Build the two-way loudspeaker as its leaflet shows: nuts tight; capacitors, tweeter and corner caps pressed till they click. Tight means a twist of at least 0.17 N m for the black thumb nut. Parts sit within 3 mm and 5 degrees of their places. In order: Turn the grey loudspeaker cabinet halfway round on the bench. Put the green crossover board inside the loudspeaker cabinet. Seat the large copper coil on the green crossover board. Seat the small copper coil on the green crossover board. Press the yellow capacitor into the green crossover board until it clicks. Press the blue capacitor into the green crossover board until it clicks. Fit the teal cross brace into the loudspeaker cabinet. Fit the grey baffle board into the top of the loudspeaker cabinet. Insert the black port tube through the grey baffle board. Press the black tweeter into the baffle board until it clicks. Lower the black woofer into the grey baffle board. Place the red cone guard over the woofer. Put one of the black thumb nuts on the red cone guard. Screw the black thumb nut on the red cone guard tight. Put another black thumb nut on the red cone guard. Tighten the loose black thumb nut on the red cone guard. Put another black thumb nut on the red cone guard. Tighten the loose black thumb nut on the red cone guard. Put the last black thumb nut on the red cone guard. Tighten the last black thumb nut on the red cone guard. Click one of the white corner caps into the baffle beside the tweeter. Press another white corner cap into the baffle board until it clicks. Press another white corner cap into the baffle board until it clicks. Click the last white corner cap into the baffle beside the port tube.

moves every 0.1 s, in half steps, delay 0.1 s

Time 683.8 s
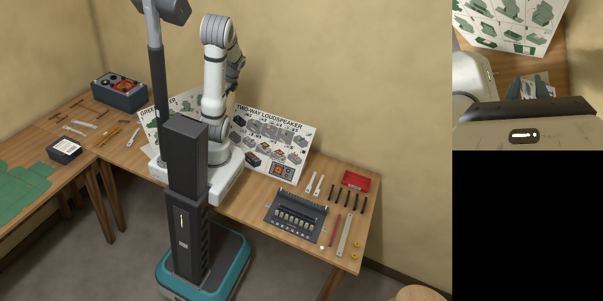C543 R509731583479597514554500584030e494613510

R594512431502504503500
R592514430502504503500
R591516428502504503500
R590518427502504503500
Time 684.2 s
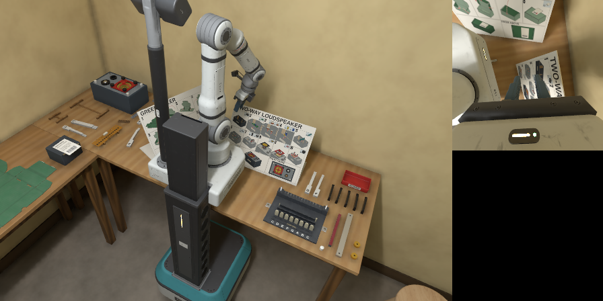C543 R528733569476596517557500582030e495613512

R588520423502504503500
R587520419501504502500
R586522417501504502500
R583524417500504503500
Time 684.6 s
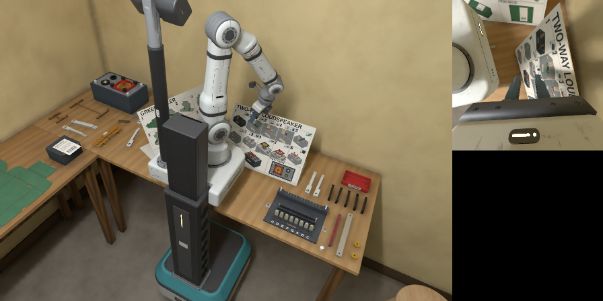C543 R545737553474594520559500580030e505614517

R579528415500506503500
R577528412501506502500
R574530408
R573532407500504500500
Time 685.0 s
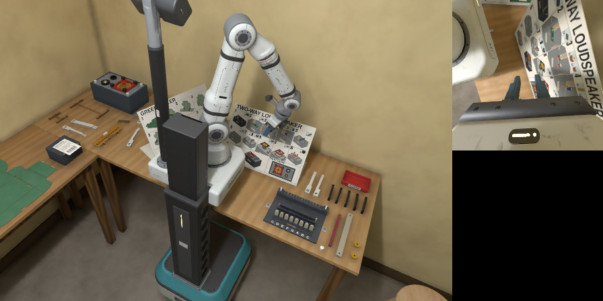C543 R561743535473594522562500578030e521617515

R570534406498506501500
R567536406498506501500
R563538404500506500500
R559538402500506500500
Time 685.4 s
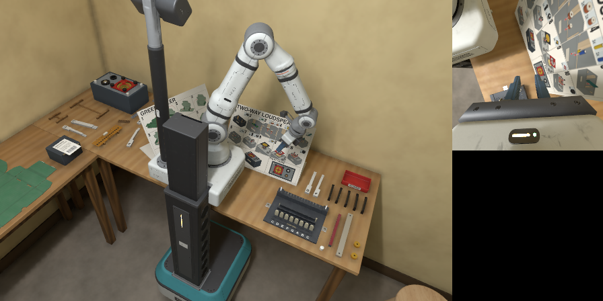C543 R574750516473593524565500576030e536622507

R557540399499506498500
R555542400497506500500
R552544398497506500500
R549546397499506498500
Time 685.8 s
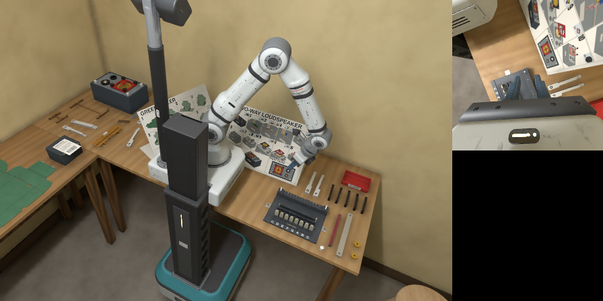C543 R585758496474593525569500573030e549630496

R546546397498506497500
R545546395496506498500
R545546395496506498500
R545548395497506500500
